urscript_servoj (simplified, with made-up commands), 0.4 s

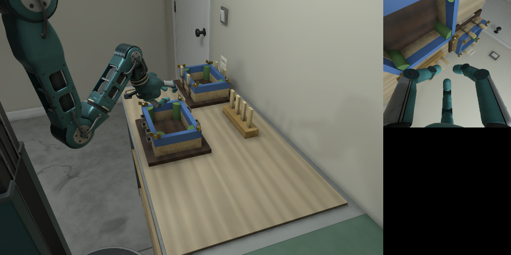R joints -33 -3 132 -4 -112 -9, 415 216 232, 68 49 -55, 37 41 83, 29, tips 0 -23 153, 20 11 153, -20 11 153. Torso joints 836. Base. Camera 202 -697 709, 26 79 -56, 95 -32 -2
servoj([-0.5747, -0.0471, 2.3069, -0.0649, -1.9565, -0.1547])
rq_move(205)
set_thumb([0.000, -0.023, 0.153])
set_index([0.020, 0.011, 0.153])
set_middle([-0.020, 0.011, 0.153])
set_torso([0.836])
set_base([0.000, 0.000, 0.0000])

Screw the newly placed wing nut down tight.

servoj([-0.5103, -0.0353, 2.2953, 0.0805, -1.9590, 0.2777])
rq_move(204)
set_index([0.020, 0.012, 0.153])
set_base([0.000, 0.000, -0.0002])
